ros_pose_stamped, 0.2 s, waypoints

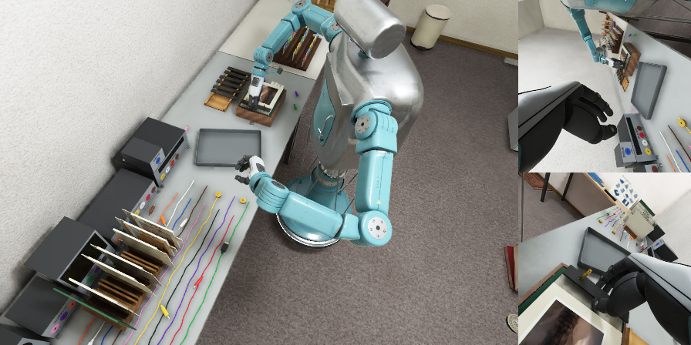R 380 -230 92, -1 2 -100, 46 89 1, 18, tips 15 30 124, 24 63 126, 7 63 125. L 467 294 302, 61 -32 -73, 25 95 -21, 15, tips 15 -32 124, 24 -62 125, 6 -62 125. Base. Camera 480 830 1110, -8 -55 -83, -100 6 5
right_pose: {position: {x: 0.3796, y: -0.2300, z: 0.0922}, orientation: {x: -0.236, y: -0.972, z: -0.010, w: 0.010}}
right_gripper: {position: 0.0175}
right_thumb: {thumb_x: 0.0153, thumb_y: 0.0304, thumb_z: 0.1242}
right_index: {index_x: 0.0238, index_y: 0.0625, index_z: 0.1256}
right_middle: {middle_x: 0.0065, middle_y: 0.0633, middle_z: 0.1247}
left_pose: {position: {x: 0.4674, y: 0.2942, z: 0.3019}, orientation: {x: 0.084, y: 0.926, z: -0.142, w: 0.340}}
left_gripper: {position: 0.0149}
left_thumb: {thumb_x: 0.0152, thumb_y: -0.0320, thumb_z: 0.1239}
left_index: {index_x: 0.0236, index_y: -0.0622, index_z: 0.1253}
left_middle: {middle_x: 0.0062, middle_y: -0.0615, middle_z: 0.1248}
base: {forward: 0.0000, left: 0.0000, turn_left: 0.000}

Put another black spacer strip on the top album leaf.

right_pose: {position: {x: 0.3796, y: -0.2300, z: 0.0852}, orientation: {x: -0.236, y: -0.972, z: -0.010, w: 0.009}}
right_gripper: {position: 0.0029}
right_thumb: {thumb_x: 0.0163, thumb_y: 0.0384, thumb_z: 0.1222}
right_index: {index_x: 0.0230, index_y: 0.0571, index_z: 0.1239}
right_middle: {middle_x: 0.0055, middle_y: 0.0603, middle_z: 0.1237}
left_gripper: {position: 0.0148}
left_thumb: {thumb_x: 0.0154, thumb_y: -0.0318, thumb_z: 0.1239}
left_index: {index_x: 0.0236, index_y: -0.0621, index_z: 0.1253}
left_middle: {middle_x: 0.0062, middle_y: -0.0614, middle_z: 0.1249}
